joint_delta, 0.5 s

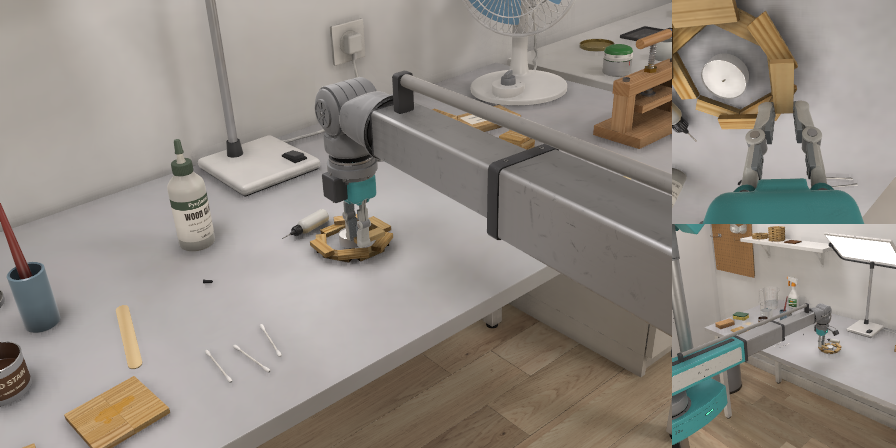R joints -85 200 200 1 -91 88, 127 875 43, -1 -1 -100, -5 -100 1, 15. Torso joints 488. Camera -417 108 581, 48 73 -48, 80 -59 -8

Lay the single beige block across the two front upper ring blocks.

R500500500500500500494 T488
